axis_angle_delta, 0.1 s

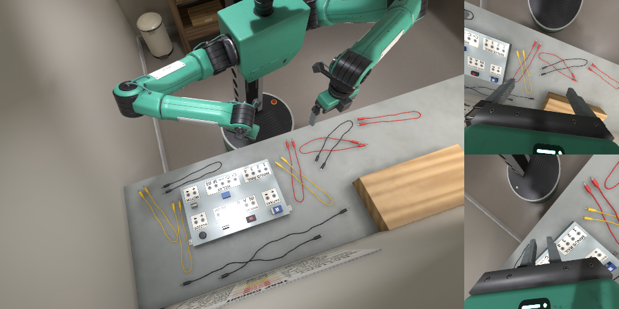R 420 -304 211, -20 5 -98, 76 64 -12, 22. L 554 -47 346, 0 0 -100, 0 100 0, 110. Base. Camera 813 -467 1033, -38 10 -92, 46 88 -10

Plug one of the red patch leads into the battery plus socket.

right position: 1.1 3.5 -1.4; rotation: -0.15 0.27 -0.95 24.2
left position: 0.0 0.0 0.0; rotation: -0.91 -0.41 0.11 0.1
base: 0.0 0.0 0.0
